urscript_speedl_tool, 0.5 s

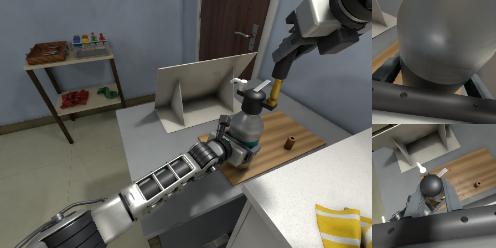R 205 124 367, -14 74 66, 98 0 21, 30. L 185 411 410, 70 34 63, 67 0 -74, 93. Base. Head -15 40. Camera 1309, 0 64 77, 100 0 0

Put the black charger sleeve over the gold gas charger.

speedl(in_tool([-0.051, 0.009, 0.061, 0.00, 0.00, 0.00]), a=5) # right
rq_move(254) # right
speedl(in_tool([0.000, 0.000, 0.000, 0.00, 0.00, 0.00]), a=5) # left
rq_move(62) # left
set_base([0.000, 0.000, 0.000])
set_head([0.00, 0.00])
